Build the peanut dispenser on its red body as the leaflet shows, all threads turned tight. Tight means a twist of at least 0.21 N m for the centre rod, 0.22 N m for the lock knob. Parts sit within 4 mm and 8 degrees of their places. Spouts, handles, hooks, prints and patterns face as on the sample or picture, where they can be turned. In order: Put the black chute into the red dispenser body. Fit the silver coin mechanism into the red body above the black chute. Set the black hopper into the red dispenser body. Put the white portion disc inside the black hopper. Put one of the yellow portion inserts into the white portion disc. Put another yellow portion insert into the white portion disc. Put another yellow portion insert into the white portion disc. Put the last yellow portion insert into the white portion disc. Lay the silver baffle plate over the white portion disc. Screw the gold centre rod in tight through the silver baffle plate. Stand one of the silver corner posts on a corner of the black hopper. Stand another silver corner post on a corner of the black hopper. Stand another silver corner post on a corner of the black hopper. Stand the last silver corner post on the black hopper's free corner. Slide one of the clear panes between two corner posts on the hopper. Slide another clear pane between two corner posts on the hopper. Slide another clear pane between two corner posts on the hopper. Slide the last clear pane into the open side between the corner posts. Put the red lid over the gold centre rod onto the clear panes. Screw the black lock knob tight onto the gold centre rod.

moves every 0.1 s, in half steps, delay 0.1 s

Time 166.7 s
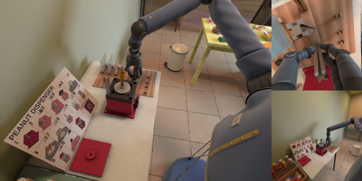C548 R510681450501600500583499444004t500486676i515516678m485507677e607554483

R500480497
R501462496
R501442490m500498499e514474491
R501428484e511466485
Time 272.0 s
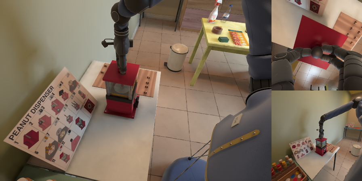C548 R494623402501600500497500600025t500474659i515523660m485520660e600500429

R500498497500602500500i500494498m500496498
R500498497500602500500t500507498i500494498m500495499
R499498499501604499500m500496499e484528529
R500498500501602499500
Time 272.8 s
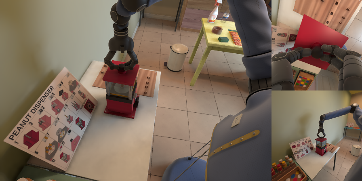C548 R494623402500600500600500507023t500475658i515522660m485520659e596513444

R503500500500600500500e487528520
R503500500500598500500
R503498500500596500500
R504500501500598500500e488524519
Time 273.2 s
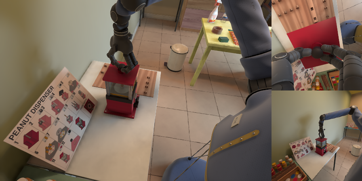C548 R493623402500600500578500437023t500475659i515522660m485520660e594518448

R504500498500598500500
R504500498500598500500
R506500500500596500500e489524517
R506500497500598500500
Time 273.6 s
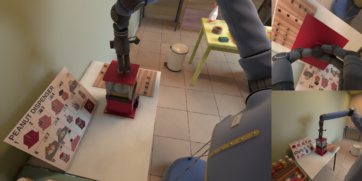C548 R494623403500600500516500401023t500476658i515522660m485520660e592523452

R506500497500596500500
R506500497500592500500e495516509
R506500497500592500500e502490491
R505500494500594500500e501494496
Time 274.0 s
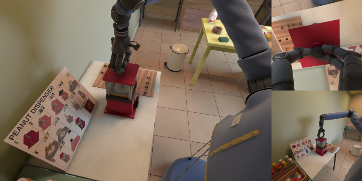C548 R494624403500600500448500414023t500477658i515523660m485521660e591527455

R504500496500596500500e493512507
R504500496500594500500
R503500494500592500500t500505498i500492497m500495498e498496496
R503500494500592500500e502490491
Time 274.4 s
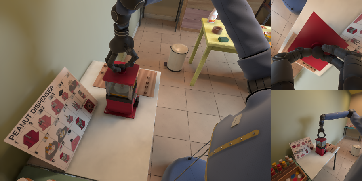C548 R494623403501600500405500468023t500477658i515523661m485521660e590527455

R503498494501596501500
R501500496500578500500
R501500496500542500500e493508505
hold
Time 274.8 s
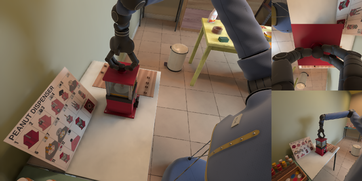C548 R494624402500600500405500533023t500476658i515523660m485521659e590528455

hold
hold
R501498496500496500500t500503498i500496498m500498499e501496496
R501496496500492500500t500501500i500499500m500499500e507486490
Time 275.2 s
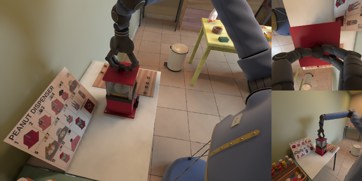C548 R494624402500600500407500538023t500476658i515522660m485520659e590527455

R501496496500482500500t500499500i500501500m500501500e509478484
R501496496501466501500t500497500i500502500m500503500e504490493
R503498497501438501500t500496500i500504500m500504500
R501498499500414500500
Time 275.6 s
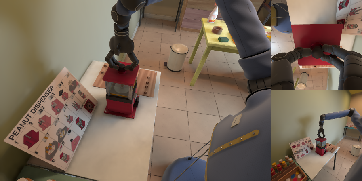C548 R494623402500600500402500518027t500474659i515524661m485523660e592523452

R501496499500404500500m500503500e505482488
R500496497500402500500
R501496499500402500500e508480483
R500498500500402500500m500501500
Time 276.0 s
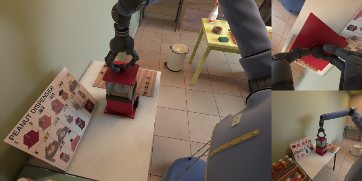C548 R494623402500600500409500458032t500472659i515527661m485526660e593520450

R499496499501402501500i500500499e506480481
R500498497501404501500
R500498497500402500500e506478478
R499498499500402500500
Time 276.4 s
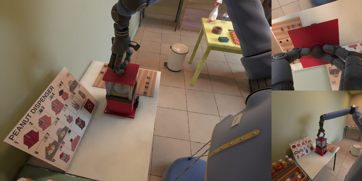C548 R494623402500600500460500408033t500471659i515527660m485526660e595515446

R500496497500402500500
R500496497501400501500e506476473
R500496497501398501500
R500496494501398501500e506476470
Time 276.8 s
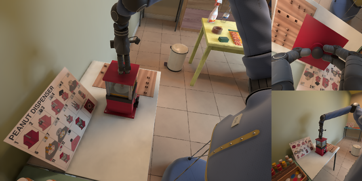C548 R494624403500600500533500405033t500471659i515527660m485527660e597510441

R500498494500400500500
R498498496500398500500e504476469
R500496497500398500500
R501496496501398501500
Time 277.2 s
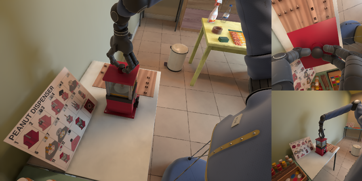C548 R493624402501600500589500454033t500471659i515527660m485527660e599504434

R501496496501398501500e507476466
R501498496500398500500
R501496496500396500500e507478460
R501498496500398500500
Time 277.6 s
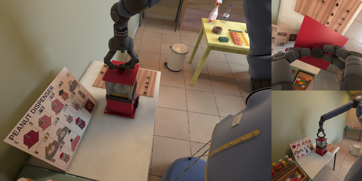C548 R493623402500600500596499528033t500471659i515527660m485527660e600498426

R503496497501396501500
R503496497500394500500e504478457
R501496496500394500500
R501498496500398500500
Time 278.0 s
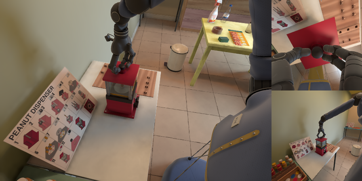C548 R494623402501600500548499588033t500471659i515527660m485527660e602493416

R503498497500402500500e501494487
R504496498500402500500e500502506
R504498498500402500500e499504510
R503498497500410500500e497504506
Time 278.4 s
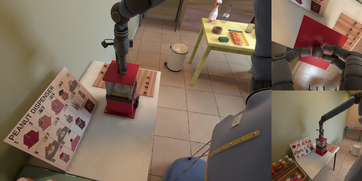C548 R494623402501600500467500594033t500471659i515527660m485527660e603491411

R501498496500444500500
hold
hold
hold
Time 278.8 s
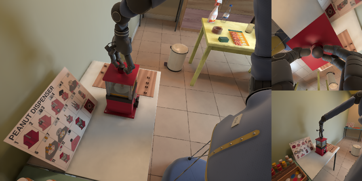C548 R494623402501600500437500578033t500471659i515527660m485527660e603491411

R501498499t500505500i500496500m500496500e494508516
R501500499500506500500i500495500m500495500e491512527
R501500499500518500500t500505500e491520540
R500500497500536500500t500503500i500495500m500495500e489532557
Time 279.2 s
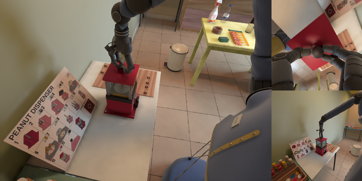C548 R494624402501600500438500579027t500475659i515525660m485524660e603492414

R500498497500564500500t500498500i500501500m500495500e482548579
R500498497500590500500i500499500m500500501
R500500497501600499500t500501498i500498499m500499499
R500498494501602499500t500506497i500496498m500498498
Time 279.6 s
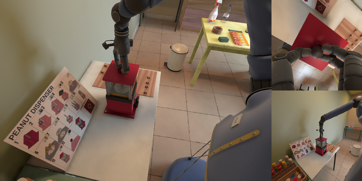C548 R494624402500600500478500598026t500474659i515524660m485520660e601499428

R498498496500602500500t500508497i500495498m500496498
R499498499500604500500m500495497
R500498500500604500500t500506498i500495499m500494498
R499498499500602500500e484526526
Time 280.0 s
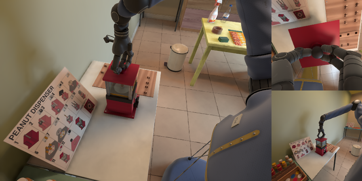C548 R494624402500600500560500580022t500476658i515521659m485520659e598507438

R499498499500602500500
R500498500501602499500
R501498501500604500500e484530526
R500500500500604500500
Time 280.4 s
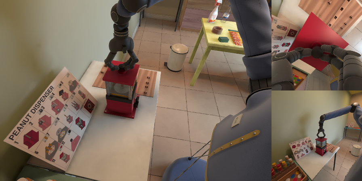C548 R494624402500600500597500526022t500476658i515521660m485520660e596511442

R503498500500602500500
R503500500500598500500e488526522
R503500500500598500500
R503498500500598500500
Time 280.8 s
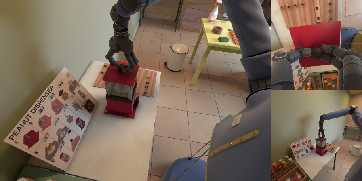C548 R493624402500600500588500453022t500476658i515520659m485520660e594517447

R503500500500598500500e490526520
R503500500500598500500
R504500498500598500500e489524517
R504500498500596500500
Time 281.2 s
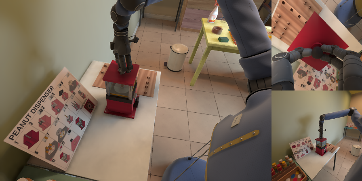C548 R494624403500600500534500406021t500476658i515521659m485520660e592522451

R504500498500598500500e491524516
R504500498500596500500
R506500497500594500500e492520515
R506500497500588500500e501496499
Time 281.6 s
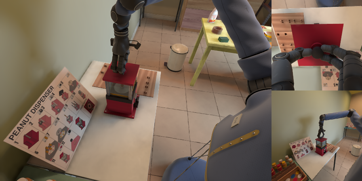C548 R494624403500600500463500407021t500477658i515521660m485520660e591526455

R504500496500588500500e504490493
R504500496500590500500
R504500496500590500500e491518510
R504500496500588500500e498496496
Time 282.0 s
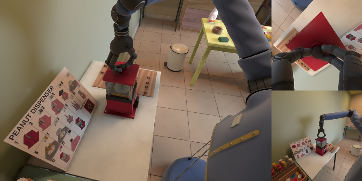C548 R494624403500600500409500458021t500477658i515521660m485521660e591527455

R503500494500590500500i500494498e502490491
R503500494500594500500
R501500496500584500500e490516508
R503500497501548499500
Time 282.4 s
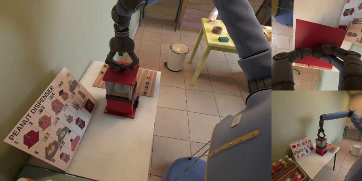C548 R494624402500600500401500516021t500477658i515521660m485521660e591527455

R503498497501516499500
R501500496500502500500
hold
hold
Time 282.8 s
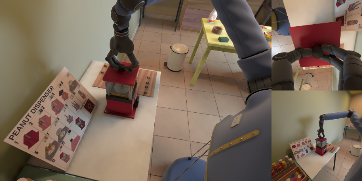C548 R494624402501600500407501538021t500477658i515521659m485520660e590527455

R501498496500496500500t500503499i500496499m500496499e500494497
R501496496501492501500t500501500i500499500m500499500e505486491
R501496496501480501500t500499500i500501500m500501500e507488493
R503496497500464500500t500498500i500502500m500503500
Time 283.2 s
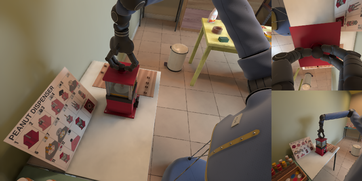C548 R494624402500600500407500536022t500476659i515521660m485520660e591525454

R500498497500438500500t500496500i500503500m500504500
R500498497500414500500t500496500i500503499e507484490
R503498497500404500500t500496500i500503499m500503499
R503496497500402500500t500499500e509478484
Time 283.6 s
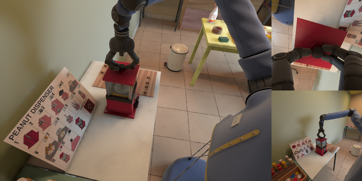C548 R494624402500600500400500494029t500473659i515524660m485524660e592523452

R500496500500404500500m500502500
R499496499500402500500i500501501e506480481
R499498499501402501500
R500498497501402501500e506480481
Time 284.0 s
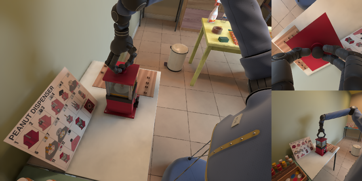C548 R494624403500600500430500429032t500471659i515526659m485526660e594518448

R500496497500402500500
R500496497500402500500e506478478
R500498497500402500500
R500496497501400501500e506476473
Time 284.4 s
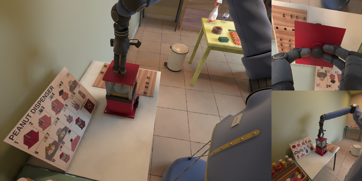C548 R494624403500600500496500400033t500472659i515527660m485527660e596513444

R500496497501400501500
R498496496501400501500e507476471
R498498496500400500500
R500498497500398500500
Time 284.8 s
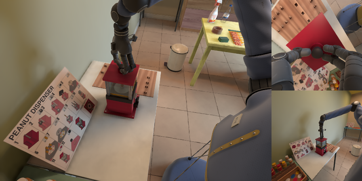C548 R494624403500600500565500424033t500472659i515527660m485527660e598507437

R500496497500398500500e507476469
R501496496501398501500
R501496493501398501500
R503498494500398500500e505478464
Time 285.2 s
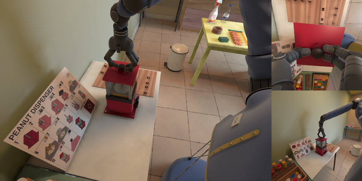C548 R493624402500600500600500490033t500472659i515527660m485527660e600501430

R501498496500398500500
R501496496500396500500
R503496497501394501500e505478459
R503496497501394501500
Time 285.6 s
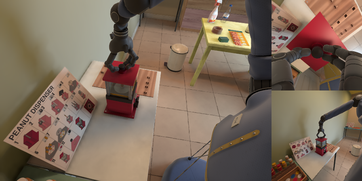C548 R494624402501600500572499570033t500472659i515527660m485527660e602495419

R501496496500396500500
R501498496500400500500
R501498499500402500500e499492483
R504496498500402500500e500500500
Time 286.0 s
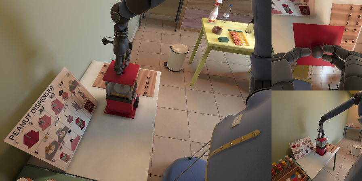C548 R494624402500600500512500599033t500472659i515527660m485527660e602491412

R504498498500402500500e499504507
R503498497500408500500e497504506
R501498496500442500500
hold
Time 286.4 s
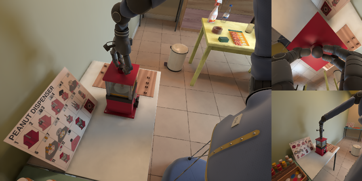C548 R494624402500600500444500583033t500472659i515527660m485527660e603491412

R500498497501498501500
hold
R501496499500500500500
hold
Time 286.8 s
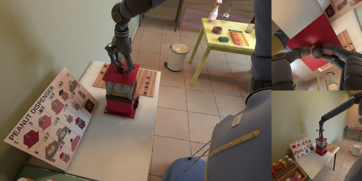C548 R494624402500600500437500578033t500472659i515527660m485527660e603491411

hold
R501500496500502500500t500505500i500496500m500496500e492510515
R501502496501506499500i500495500m500495500e490514526
R501500499501518499500t500505500i500495500m500495500e488522540
